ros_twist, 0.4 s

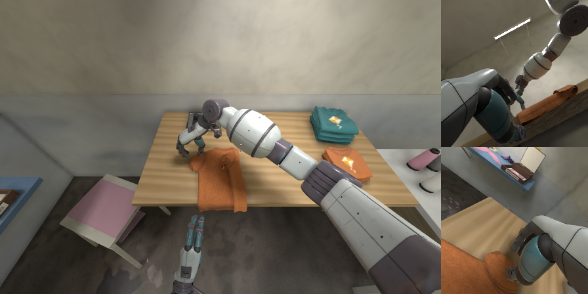R 699 129 61, -1 0 -100, -8 100 0, 36, tips 21 30 153, 30 86 154, 6 86 155. L 401 79 -13, 98 -13 -17, -17 2 -98, 64, tips 21 -16 153, 30 -100 155, 6 -100 155. Base. Head 0 48. Camera 190 1 672, 67 0 -74, 0 -100 0

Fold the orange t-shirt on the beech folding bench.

right_twist: {linear: {x: 0.000, y: 0.003, z: -0.003}, angular: {x: 0.00, y: 0.01, z: 0.01}}
right_gripper: {position: 0.036}
right_thumb: {thumb_x: 0.000, thumb_y: 0.000, thumb_z: 0.000}
right_index: {index_x: 0.000, index_y: 0.000, index_z: 0.000}
right_middle: {middle_x: 0.000, middle_y: 0.000, middle_z: 0.000}
left_twist: {linear: {x: 0.000, y: 0.000, z: -0.002}, angular: {x: 0.00, y: 0.00, z: 0.00}}
left_gripper: {position: 0.064}
left_thumb: {thumb_x: 0.000, thumb_y: 0.000, thumb_z: 0.000}
left_index: {index_x: 0.000, index_y: 0.000, index_z: 0.000}
left_middle: {middle_x: 0.000, middle_y: 0.000, middle_z: 0.000}
cmd_vel: {linear: {x: 0.000, y: 0.000}, angular: {z: 0.000}}
head: {pan: 0.00, tilt: 0.00}
